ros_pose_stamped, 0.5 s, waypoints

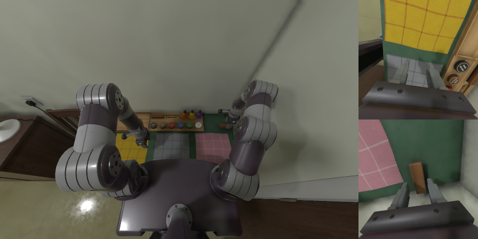R 466 -364 63, 0 -4 -100, 100 -7 0, 47. L 296 211 113, -1 -1 -100, 100 1 -1, 45. Base. Head 0 58. Camera 12 -1 849, 53 0 -85, 0 -100 0
right_pose: {position: {x: 0.4657, y: -0.3641, z: 0.0634}, orientation: {x: 0.731, y: 0.682, z: -0.017, w: 0.015}}
right_gripper: {position: 0.0471}
left_pose: {position: {x: 0.2961, y: 0.2107, z: 0.1133}, orientation: {x: -0.705, y: -0.709, z: 0.006, w: 0.001}}
left_gripper: {position: 0.0455}
base: {forward: 0.0000, left: 0.0000, turn_left: 0.000}
head: {pan: 0.002, tilt: 1.010}

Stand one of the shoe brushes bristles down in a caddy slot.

right_pose: {position: {x: 0.4678, y: -0.3610, z: 0.0291}, orientation: {x: 0.731, y: 0.682, z: -0.018, w: 0.018}}
left_pose: {position: {x: 0.2960, y: 0.2111, z: 0.1132}, orientation: {x: -0.705, y: -0.709, z: 0.007, w: 0.001}}
